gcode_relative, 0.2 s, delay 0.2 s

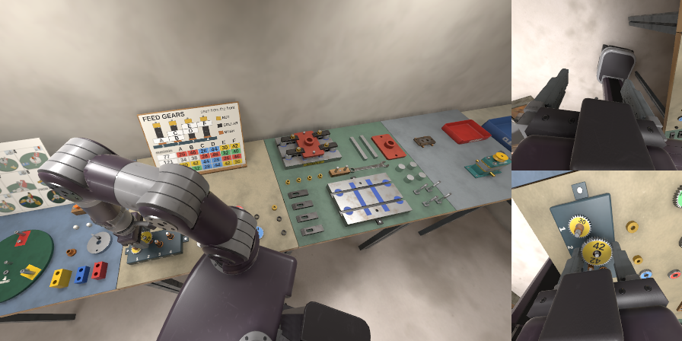R 425 -165 77, 0 0 -100, 49 -87 0, 51. L 357 284 236, 0 0 -100, 0 -100 0, 94. Base. Head -72 54. Camera -35 -69 826, 17 -55 -81, -95 -30 0

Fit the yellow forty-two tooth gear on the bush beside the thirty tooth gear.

T1 G91 G1 X-0.2 Y0.0 Z-5.1 A0.0 B0.0 C0.0 S41.1
